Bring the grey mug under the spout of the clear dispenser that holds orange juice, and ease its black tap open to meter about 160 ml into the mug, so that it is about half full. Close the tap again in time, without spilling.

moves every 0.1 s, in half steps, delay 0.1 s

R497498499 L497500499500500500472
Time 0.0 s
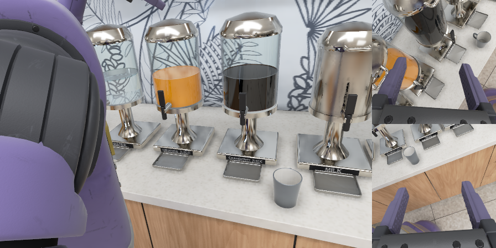C528 R549549275545542579583512446068e477553234 L484503425574558535515536408068e417522411

L503514498
L513538499
R499500498 L526570500498502501500
L539600502496504500500
L547612499494504501500
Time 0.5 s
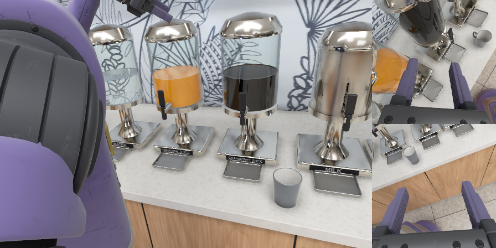C528 R549549275545542579583513446068e477553234 L489515425574558533514535407040e417528410

L549614495495504503500
L550612490497504502500
L553610483496504500500
L558608476494504501500
L564604470494504501500
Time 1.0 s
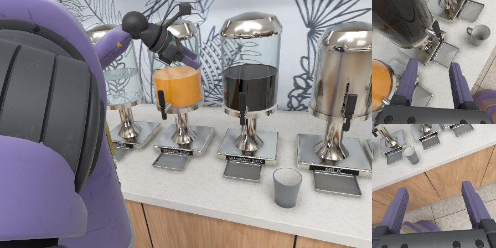C528 R549549275545542579583512446068e477553234 L504547423574561527510530405040e418542406

L569596460492506503500
L573584447490508504500
L580566436490508504500
L588546426490510504500
L598526427489510505500
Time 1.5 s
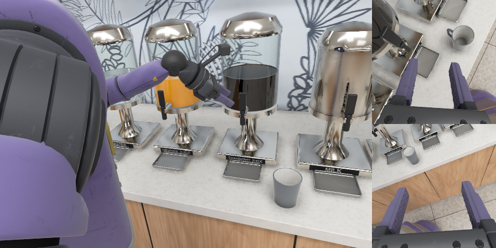C528 R549549275545542579583512446068e477553234 L526570409573566518503523403040e434554402

L606512436486510504500
L609512444488510503500
L609522449489510505500
L591528457490508504500
L564528470494506501500
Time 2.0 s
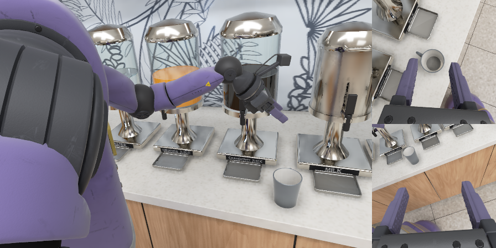C528 R549549275545542579583513446068e477553234 L556577393571570503493511401040e465556391

L533520484
L510506496497500499500
hold
hold
hold
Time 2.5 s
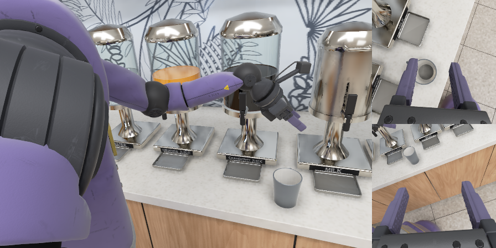C528 R549549275545542579583513446068e477553234 L563581390571571500491509401040e473553386

hold
L496498500
R496498500 L494496501
hold
hold
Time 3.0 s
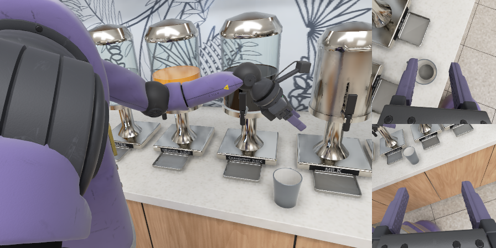C528 R549549275545542579583513446068e477553234 L563580390571571500491509401040e473553386

hold
hold
R497502502 L496502500
R497512502e506514501 L496512500e503510501
R496524500e506528501 L496524500e503522505
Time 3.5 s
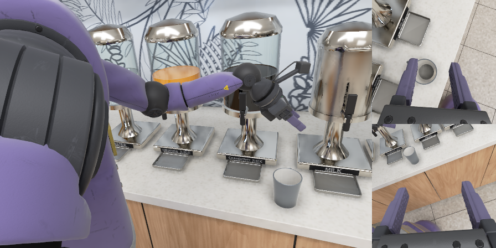C528 R549551275545542579583513446068e477555234 L563582390571571500491509401040e473554386

R496534500e506538501 L497534502e503530508
R497544502e504544502 L497544502e503534508
R497550502e502546503 L496552500e501538506
R496548500e502544503 L496548500e502538503
R496542500e504542502 L496542500e504538502
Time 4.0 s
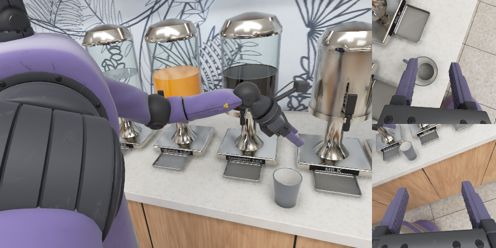C528 R549562275545542579583513446068e476564235 L563593390571571500491509401040e473562388

R497538499e506540501 L496538500e504538502
R498538501e506540501 L496538500e504536502
R497536502e506538501 L496536500e504534502
R497536502e504538500 L497536502e504534502
R496536500e504538500 L496538500e504536502
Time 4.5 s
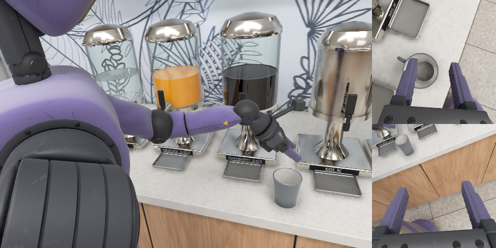C528 R549573275545542579583513446068e477576236 L563604390571571500491509401040e473573389

R496536500e504538500 L497536499e504536502
R496536500e506540501 L497536499e504536502
R497536502e506540501 L496536500e505536504
R497536502e506538501 L497536502e503536505
R497536502e506538499 L497534502e505536504
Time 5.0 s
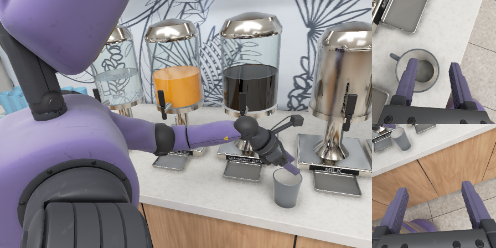C528 R549584275545542579583513446068e477587236 L563615390571571500491509401040e473584390

R497528499e508536497 L496526500e504536507
R497514499e509524499 L497514499e503522505
hold
hold
hold
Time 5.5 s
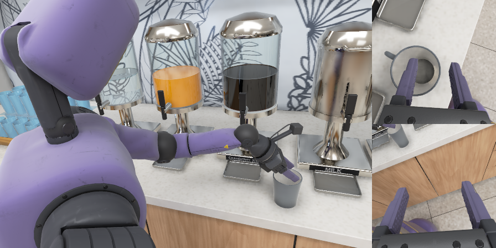C528 R549589275545542579583512446068e478595236 L563620390571571500491509401040e473591392

L496500500
hold
L497506499
L499524498
L501542497501500502500
L502550496500500504500
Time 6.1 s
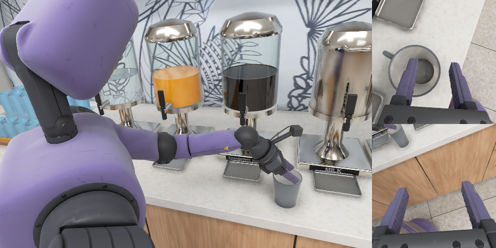C528 R549589275545542579583513446068e478595236 L563623390571571500491509401040e473591391

L502548496
L501534497501500502500
L497520499
L497508499
hold
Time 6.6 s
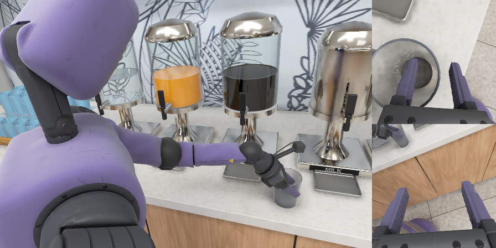C528 R549589275545542579583513446068e477595236 L565634389569573500491509401040e476593387

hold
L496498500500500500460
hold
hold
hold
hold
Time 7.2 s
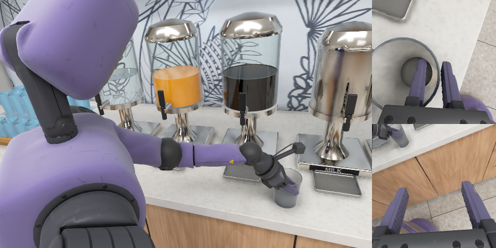C528 R549589275545542579583513446068e477595236 L565634389569573500491509401011e476593387

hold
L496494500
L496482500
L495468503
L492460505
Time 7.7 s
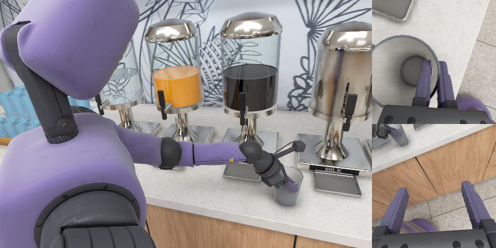C528 R549589275545542579583513446068e477595236 L564632389568573500491509401008e475593387

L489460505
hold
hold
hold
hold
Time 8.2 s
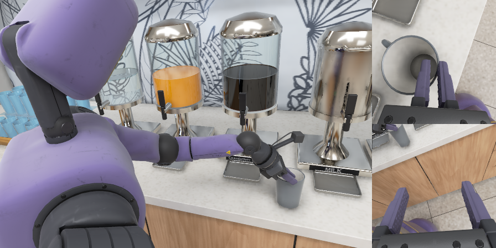C528 R549589275545542579583513446068e477595236 L563626390569573500491509401009e474591390

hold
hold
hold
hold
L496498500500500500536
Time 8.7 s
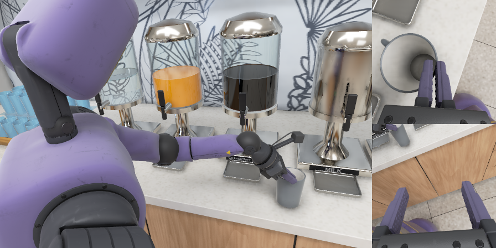C528 R549589275545542579583513446068e477595236 L563626390569573500491509401003e474591390

hold
hold
hold
hold
hold
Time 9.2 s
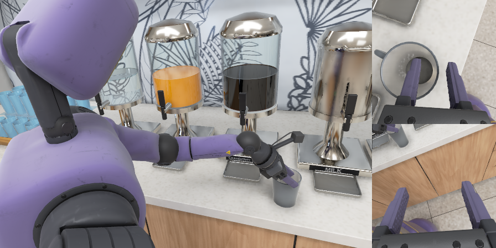C528 R549589275545542579583513446068e477595236 L563626390569573500491509401040e474591390

hold
hold
L500518500
L503538501
L502536499
L498524501
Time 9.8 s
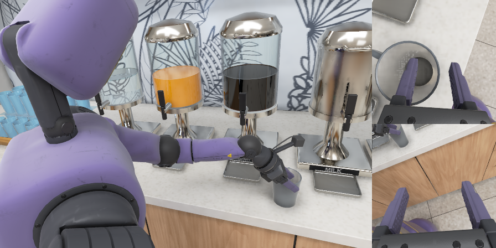C528 R549589275545542579583513446068e477595236 L564631390569573500491509401040e475592388

L496512500
L496502500
hold
L497496499500500500460
hold
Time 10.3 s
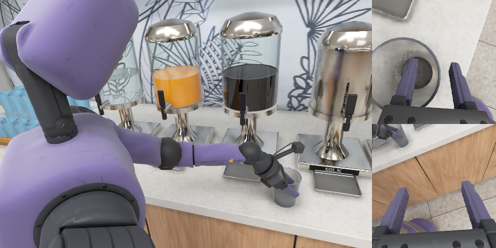C528 R549589275545542579583513446068e477595236 L564634390569573500491509401040e476593387

L497498502
hold
L496498500
hold
L496496500
L496488500
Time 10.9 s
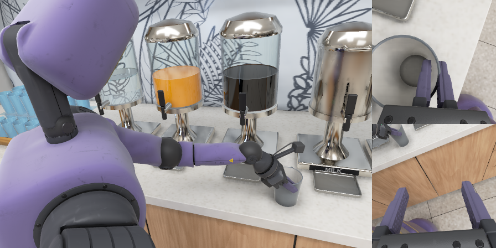C528 R549589275545542579583513446068e477595236 L564634390568573500491509401007e476592387

L496474500
L492460503
L487456506
L489470505
hold
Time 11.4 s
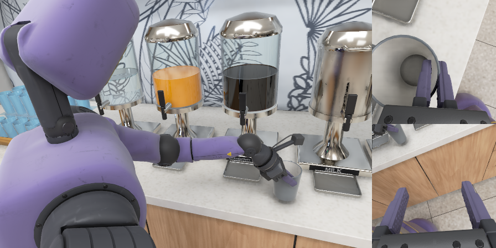C528 R549589275545542579583513446068e477595236 L563627390568573500491509401007e474591390

hold
hold
L476498518502492499500
L452498537501482497500
L431496552499474498500
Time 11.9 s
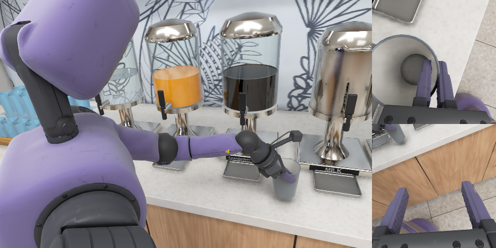C528 R549589275544542579583513446068e477595236 L560626393569573503495509401007e469593393

L420496561500470500500
L416500566500470500500
L416500566500468500500
L414500565500466500500
L414498565502468499500
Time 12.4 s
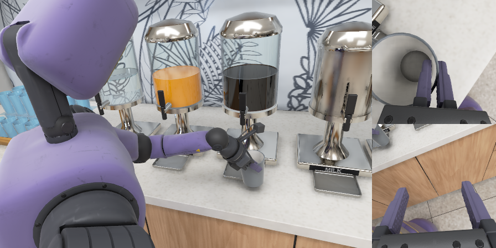C528 R549589275544542579583513446068e477595236 L541626408566573520521508403006e453594400

L414498565502468499500
L415500567500468500500
L415500567501468502500
L414498565501466502500
L411498565501466502500
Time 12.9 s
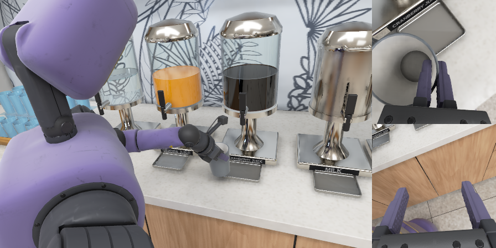C528 R549589275544542579583513446068e478595236 L515626427555573541552508415006e431589406

L411498565503466501500
L412498564502466499500
L411498565500468500500
L411498565501468502500
L413498561501468502500
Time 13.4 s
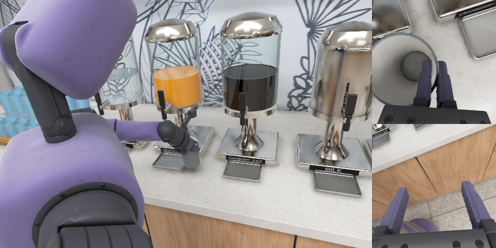C528 R549589275544542579583513446068e478595236 L494626443542573554573508432006e419579408

L429496549503472501500
L450496533503480501500e490474504
L471496518
L489496505501496502500
hold
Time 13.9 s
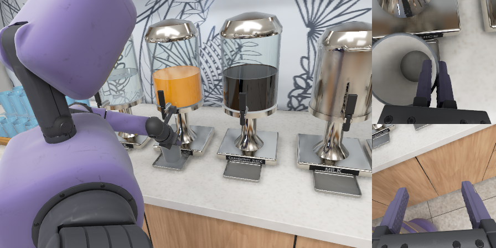C528 R549589275545542579583512446068e478595236 L478626455531573562585508448006e415570409

hold
L496496498
hold
L499500506
L501510521
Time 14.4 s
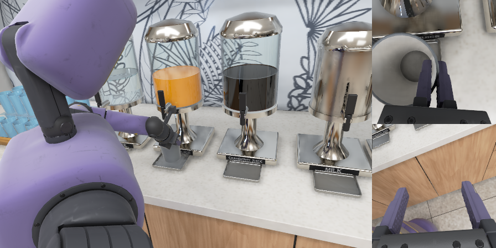C528 R549589275545542579583512446068e478595236 L478627455530573562586508449006e415570409

L503518524
L501522513
L499520503
L499516498
L500510496
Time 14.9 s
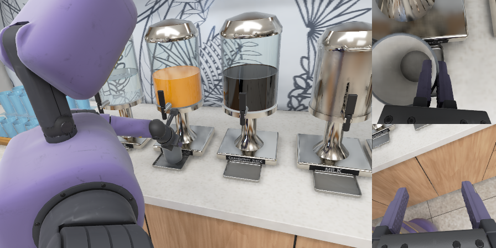C528 R549589276545542579583512446068e478595236 L479632459530573562586508449006e417576408

hold
hold
hold
hold
L497498499500500500500
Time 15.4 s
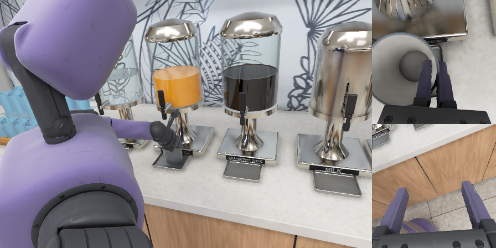C528 R549589275545542579583513446068e478595236 L479633459529572562586509449006e418578408

hold
hold
hold
hold
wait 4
L499498498500500500524
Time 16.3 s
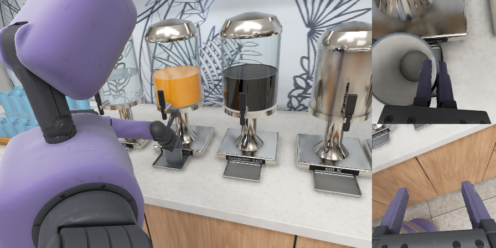C528 R549589275545542579583512446068e478595236 L479633459529573562586509449006e418577408

hold
hold
hold
L496498498
hold
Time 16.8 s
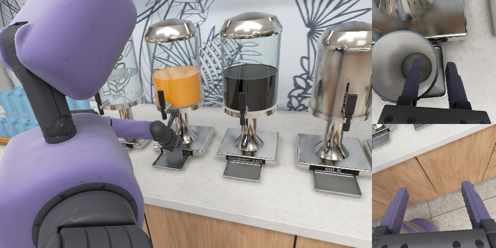C528 R549589275545542579583513446068e478595236 L479633459529573562586509449030e418577408

L496486498
L493466493499500498500
L489452486e485448509
L491444475499502498500e475470497
L492438468
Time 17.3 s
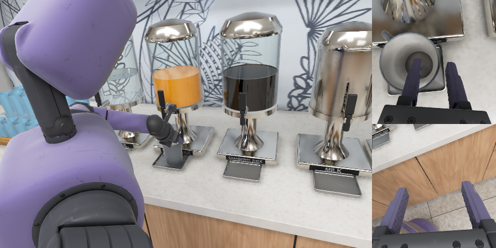C528 R549589275545542579583512446068e478595236 L478625457530573562585508449030e416570409

L480430468499506498500
L470420471498510497516
L460416485498512497500
L453416501498514497500
L450414510498514497500
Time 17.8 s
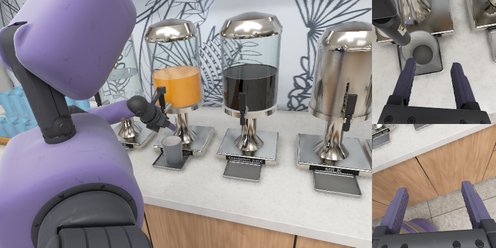C528 R549589275545542579583513446068e478595236 L471604451537573557581505442046e404574401

L452414513497514495500
L468412517497512495500
L490408522498510497500
L502418522499508498500
L503438517499506498500
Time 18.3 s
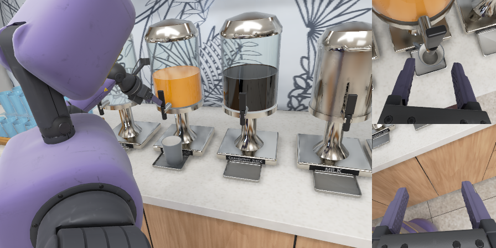C528 R549589275545542579583512446068e478595236 L463580456546573551574500432046e402573400

L501462509
hold
hold
hold
hold
hold
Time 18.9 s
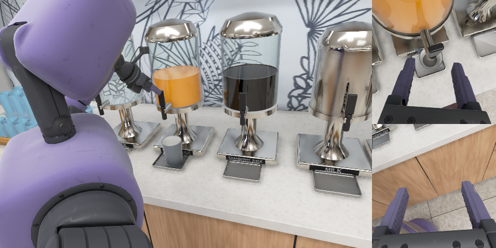C528 R549589275545542579583512446068e478595236 L464574457547573549572500431046e405569404

hold
L500498496
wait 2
L507512507
L518524517e504484507
L522530524e508484509
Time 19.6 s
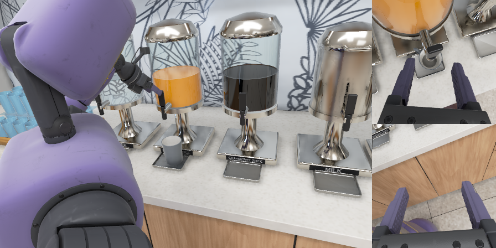C528 R549589275545542579583512446068e478595236 L465575458547573549572500431046e406569404

L523530526
L518524522
L511518514
L505508504
hold
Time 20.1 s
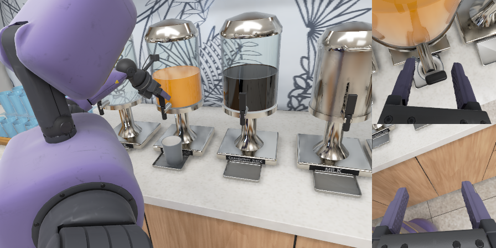C528 R549589275545542579583512446068e478595236 L471583465547573549572500431046e408566406

L499498498
L499498498500500500460
L499498498500500500460
L498498497500500500460
L498498497500500500464
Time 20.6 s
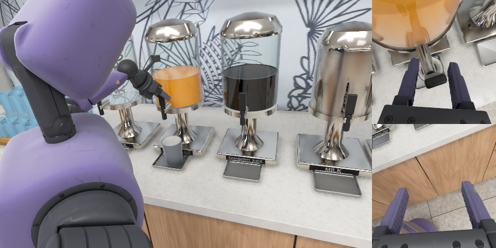C528 R549589275545542579583512446068e478595236 L471583465547573549572500431029e408566406

L497498499
hold
hold
hold
hold
hold
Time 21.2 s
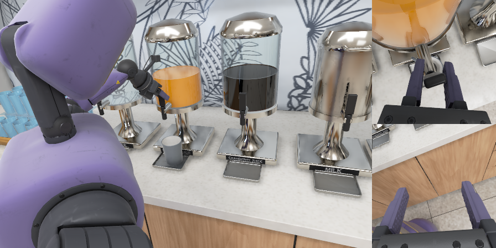C528 R549589275545542579583513446068e478595236 L471583465547573549572500431023e408566406

L497498495516500495500
L496496493529500489500
L495496492530500488500
L494496490531500490500
L494498490531500490500
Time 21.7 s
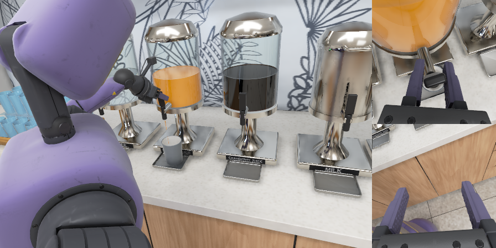C528 R549589275545542579583513446068e478595236 L471582463552558563573508432023e404570402

L494498490531502490500
L494498490531502490500
L494500490531500490500
L493500488531500490500
L493500488531500490500
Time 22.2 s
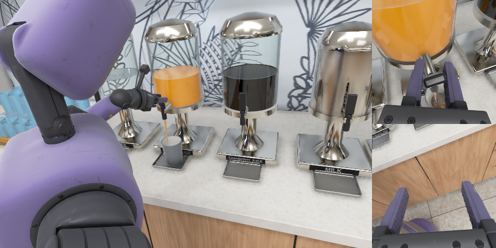C528 R549589275545542579583513446068e478595236 L470582461557530577575520437023e400581394

L493502488531500490500e510558459
L493502488530500491500e520560460
L495502492517500497500
hold
L497502495501500502500
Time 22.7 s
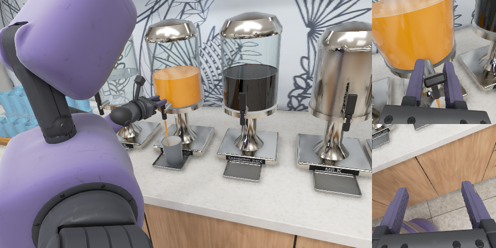C528 R549589275545542579583512446068e478595236 L469582459559507581576528442023e402594384

hold
hold
hold
hold
hold
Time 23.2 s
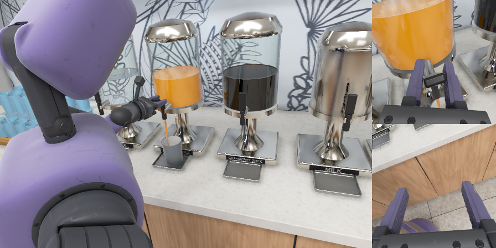C528 R549589275545542579583512446068e478595236 L469582459559506580576528442023e402594384

hold
hold
hold
hold
hold
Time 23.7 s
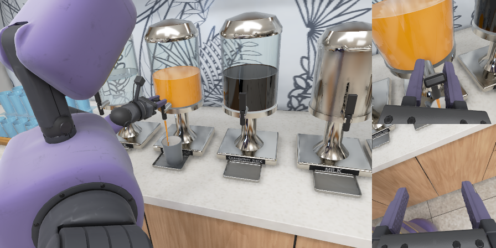C528 R549589275545542579583512446068e478595236 L469582459559506580576528442023e402594384

hold
hold
hold
hold
hold
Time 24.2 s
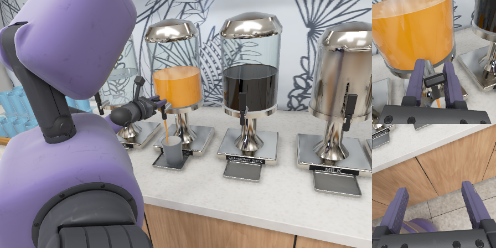C528 R549589275545542579583512446068e478595236 L469582459559506580576528442023e402594384

hold
hold
hold
hold
hold
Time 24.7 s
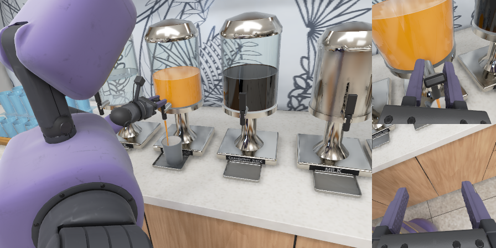C528 R549589275545542579583512446068e478595236 L469582459559506580576528442023e402594384

hold
hold
hold
hold
hold
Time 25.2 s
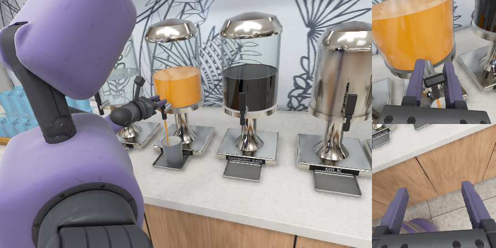C528 R549589275545542579583512446068e478595236 L469582459559506580576528442023e402594384

hold
hold
hold
hold
hold
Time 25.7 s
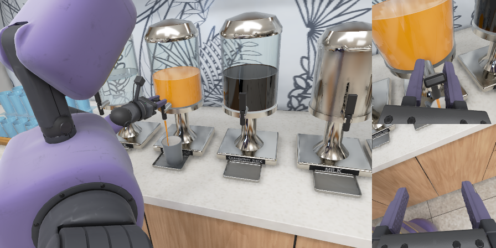C528 R549589275545542579583512446068e478595236 L469582459559506580576528442023e402594384

hold
hold
hold
hold
hold
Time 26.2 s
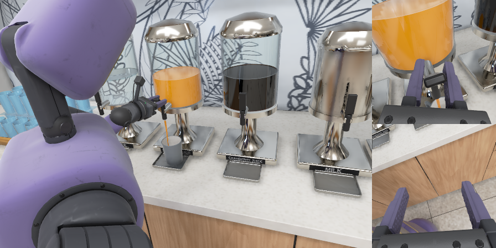C528 R549589275545542579583512446068e478595236 L469582459559506580576528442023e402594384

hold
hold
hold
hold
hold
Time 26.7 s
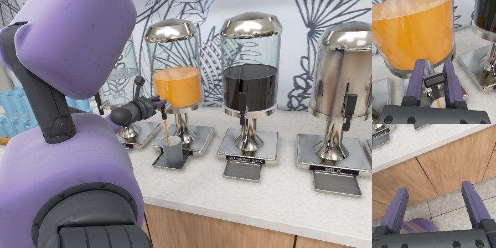C528 R549589275545542579583512446068e478595236 L469582459559506580576528442023e402594384

hold
hold
hold
hold
hold
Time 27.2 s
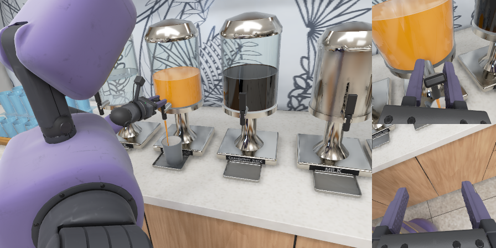C528 R549589275545542579583512446068e478595236 L469582459559506580576528442023e402594384

hold
hold
hold
hold
hold
